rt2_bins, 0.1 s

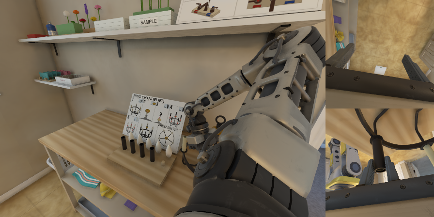R 95 -476 1006, -44 25 -86, -50 -87 0, 24. L 398 66 1327, 0 0 -100, 0 100 0, 110. Base. Head -62 24. Camera 83 -82 1386, 43 -81 -41, -88 -47 0

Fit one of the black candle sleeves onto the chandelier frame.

0 128 128 128 128 128 128 162 128 128 128 128 128 128 0 128 128 128 128 128
